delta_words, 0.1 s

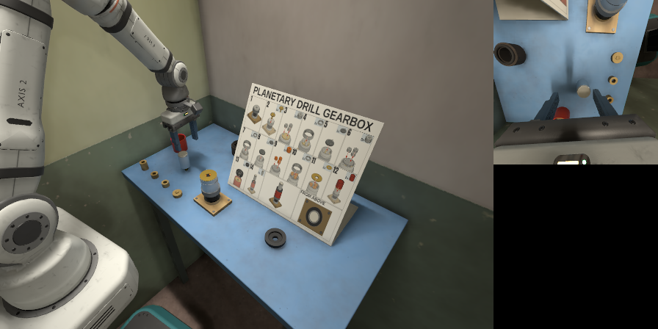R -213 477 715, 1 100 0, -58 0 -81, 66. Base. Camera 593, -2 63 78, 100 3 0

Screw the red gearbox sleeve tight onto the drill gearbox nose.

R left 26 down 7 away 48 tipaway 0 B500500500
